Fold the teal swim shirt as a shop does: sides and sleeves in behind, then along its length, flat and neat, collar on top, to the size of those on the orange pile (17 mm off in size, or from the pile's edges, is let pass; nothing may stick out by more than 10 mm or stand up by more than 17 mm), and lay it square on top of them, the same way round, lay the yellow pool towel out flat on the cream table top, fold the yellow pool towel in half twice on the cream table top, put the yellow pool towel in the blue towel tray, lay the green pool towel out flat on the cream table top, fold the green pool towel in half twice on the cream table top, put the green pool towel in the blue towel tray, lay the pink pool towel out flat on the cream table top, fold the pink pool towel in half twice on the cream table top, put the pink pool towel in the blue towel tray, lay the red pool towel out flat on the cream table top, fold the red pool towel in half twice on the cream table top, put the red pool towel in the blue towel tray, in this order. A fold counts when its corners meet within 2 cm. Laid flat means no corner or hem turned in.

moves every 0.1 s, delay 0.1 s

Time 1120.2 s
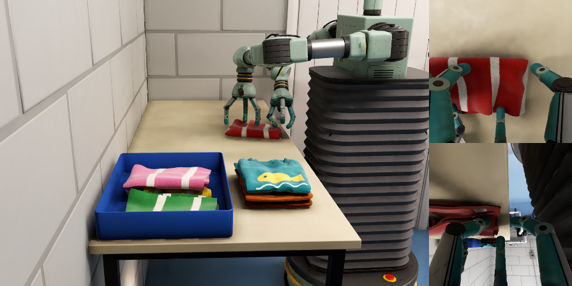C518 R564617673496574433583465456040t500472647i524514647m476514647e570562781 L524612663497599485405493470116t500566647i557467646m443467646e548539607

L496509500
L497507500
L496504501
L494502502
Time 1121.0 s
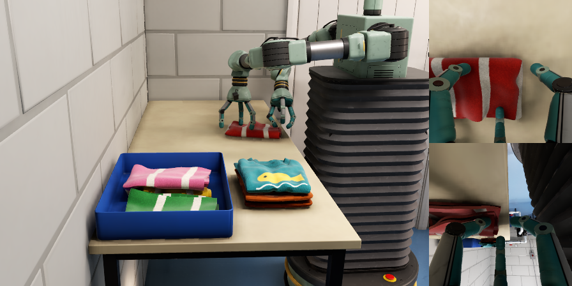C518 R564617673496574433583465456040t500472647i524514647m476514647e570562781 L520616665497599485405493470116t500566647i557467646m444466646e548542610

L489499503m498502501
L491499503m498502500
Rt500498500 L493499502
Lm498503500
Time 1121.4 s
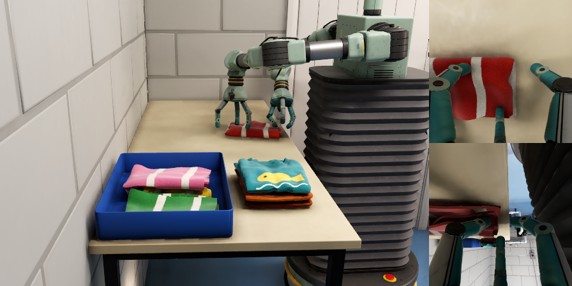C518 R564617673496574433583465456040t500472647i524514647m476514647e570562781 L516616666497599485405493470116t500566647i557467646m444466647e548542613

hold
Lm497503499
hold
Rt500499501
hold
R502498499 L501497499
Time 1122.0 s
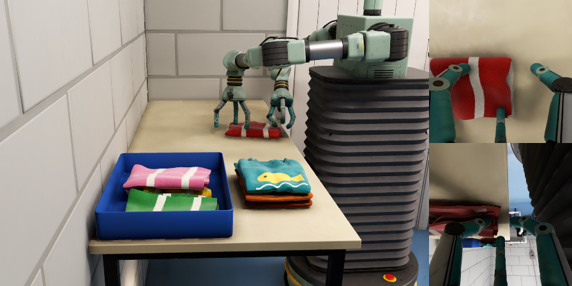C518 R565617673496574433583465456040t500472646i524514647m476514647e570562781 L515616666497599485405493470116t500566647i557467646m442467646e548542614

R502493499 L501493499
R502487500 L501487499
R502482501 L501481499m499501501
R502478504 L501477499m500500501
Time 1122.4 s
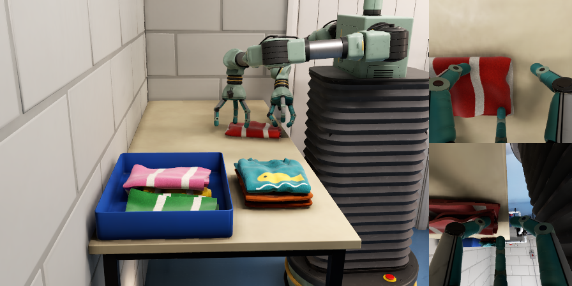C518 R565615673497574433583465456040t500471647i524514647m476514647e570561781 L515614666497599485405493470116t500566647i557467646m441469646e548541614

R503477509t500501500 L501475497m501499500
R503479513 L502476496m502498500
R503483515e509481515 L502478495
R503487513 L502483496
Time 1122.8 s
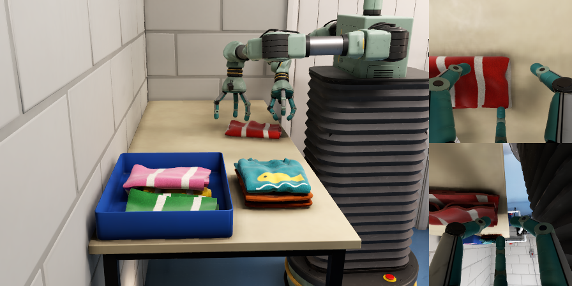C518 R565609676497574433583464456040t500472647i524514647m476514647e571556784 L515607666497599485405492470116t500566647i557467646m442467647e548536612

hold
hold
hold
hold
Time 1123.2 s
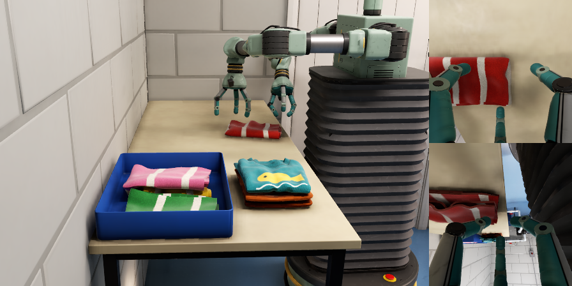C518 R565606679497574433583464456040t500472647i524514647m476514647e573553787 L515603665497599485405492470116t500566647i557467646m443467647e548533611

hold
B493501500
B480502501
B466503501
B454504502
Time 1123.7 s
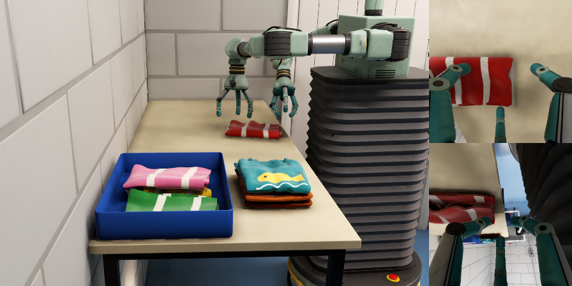C518 R569607679497574433582464457040t500472647i524514647m476514647e577553787 L519604665498599485405493470116t500566647i557467646m443467647e551533611

B445505502
B440506502
B441506502
B447505502
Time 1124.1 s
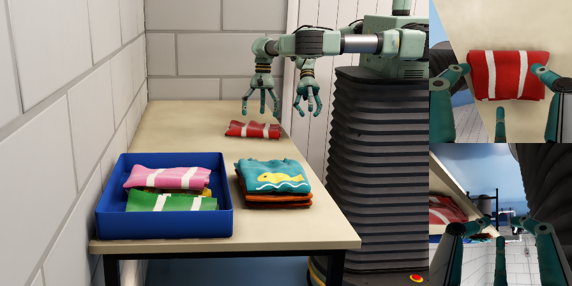C518 R595606678497574433583465457040t500472647i524514647m476514647e598553787 L545603664497599485405492469116t500566647i557467646m443467647e574532610

B456504502
B467503501
B481502501
hold
